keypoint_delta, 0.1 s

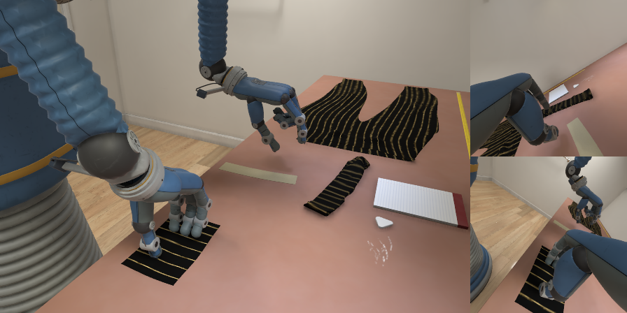R -147 495 581, -2 100 1, 43 0 90, 58, tips 27 33 198, 37 116 200, 7 117 200, -22 117 194. L 154 419 912, 41 90 -17, -83 44 35, 35, tips 27 -33 198, 27 -118 199, 11 -70 119, -18 -65 106. Camera 521, 0 46 89, 100 0 0

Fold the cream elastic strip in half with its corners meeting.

R500503500496500495501501503t501500500i500500500m500500501r500500500 L435497485476507510489512509t500500501i500500500m500500499r500500500
